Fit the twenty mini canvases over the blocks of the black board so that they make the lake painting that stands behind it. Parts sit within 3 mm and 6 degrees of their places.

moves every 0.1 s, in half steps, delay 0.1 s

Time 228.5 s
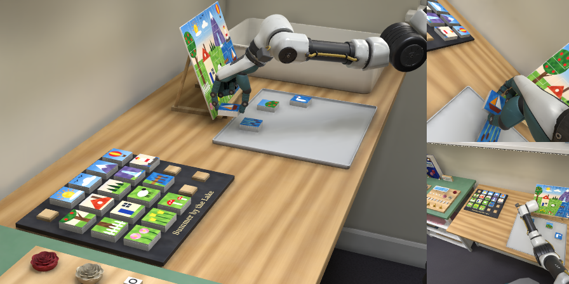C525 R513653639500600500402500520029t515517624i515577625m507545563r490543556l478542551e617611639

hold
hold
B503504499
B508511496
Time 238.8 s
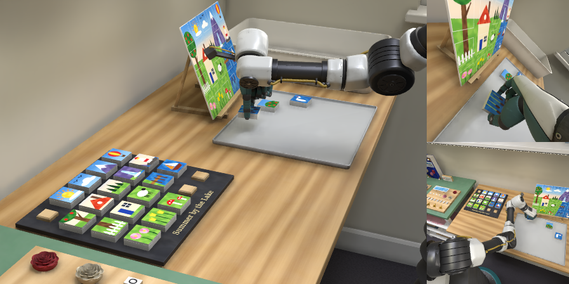C525 R525655641500600501519499598029t515516624i515577625m507544565r490541557l478541552e597609589

R447496415498412500500t500509499i500491499
R446496411500406500500t500511499i500490499m500500499r500501499l501500500
R447498405500402500500i501489499l500501499
R450498403498402501500
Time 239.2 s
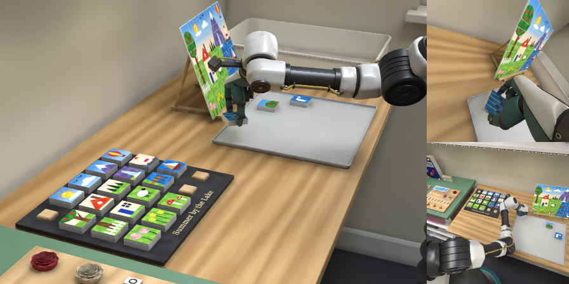C525 R514655625501600501460500592029t515517624i515577625m507545565r490542558l478541553e604614587

R451498404498404501500t500509499i501490499m500500499
R453498404498406501500t501508499i501492499
R457496405498408501500t501507499i501493499m500500501l501499500
R460496404498406500500t501506499i501494499r500499501l501499501
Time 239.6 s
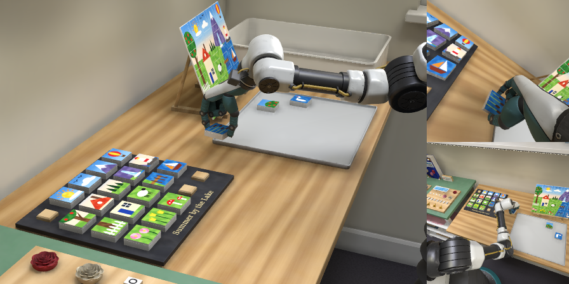C525 R505655606501600501412500547029t515517625i515577626m507545563r490543557l478542552e605616584

R462498402500408500500t500506499m500500503r500499502l501499502
R465498401498408501500t500508499i500492499
R469498400498408501500t500511499i500490499m499500500r499500500l501500500
R471496400498406500500t501512498i501488498m500500498r499501498l500500499
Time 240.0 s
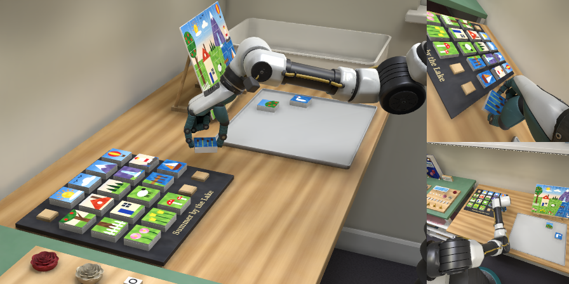C525 R497655586501600501401501485030t515516624i515577625m507545566r490542558l479541553e599615580

R473496401498408500500l500501498
R477498402498412500500t501511499i502489499m500500498
R481504409498420500500t501510499i501490499r500501499
R487508425500432500500i501491499
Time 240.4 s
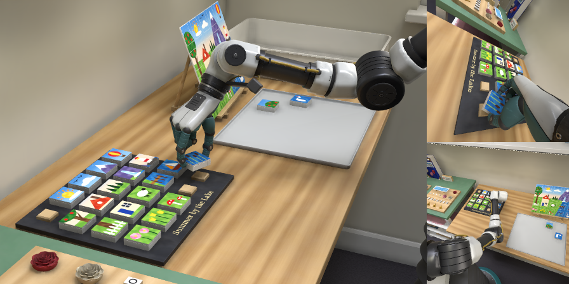C525 R491655566501600501430501429029t515517624i515577625m506545564r490543557l478542552e584609571

R493508445500450500500
R498508467500470500500t500509499
R502504484500486500500i500491499
R503500495i500492499
